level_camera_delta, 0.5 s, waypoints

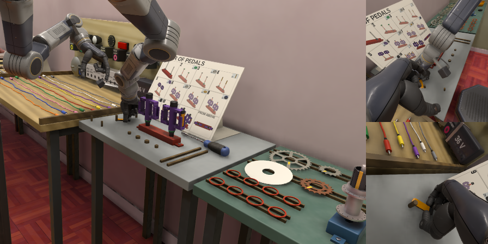R -196 395 1187, 0 100 0, 1 0 100, 4, tips 17 33 106, 18 59 107, 7 44 74, -10 40 66, -22 39 60. L -318 212 1156, 3 88 -47, -100 0 -7, 49, tips 16 -3 124, 15 -90 125, 7 -43 74, -10 -40 66, -22 -39 59. Base. Camera 390, 3 30 95, 100 -9 0

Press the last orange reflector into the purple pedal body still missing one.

R500497498500500500496t501509496i502492497m500500495r500500495l502500495 L500500500500500500501t500500500i500500500m500500500r500500500l500500500 B500500500
